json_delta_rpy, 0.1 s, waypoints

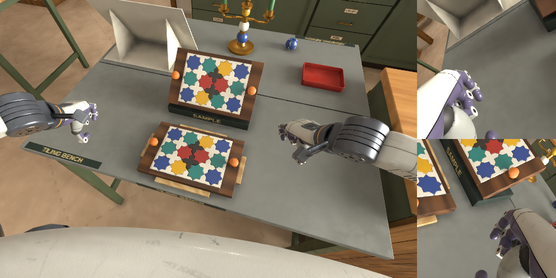R 447 -174 114, 0 0 -100, 88 47 0, 30, tips 16 16 107, 16 78 107, 7 44 74, -10 40 66, -21 39 60. L 428 415 119, 0 0 -100, -99 -13 0, 29, tips 16 -17 107, 16 -78 108, 6 -43 74, -10 -41 66, -21 -39 60. Head 8 57. Camera 119 10 630, 53 8 -84, 15 -99 0

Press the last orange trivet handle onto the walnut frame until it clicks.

{"done": true}
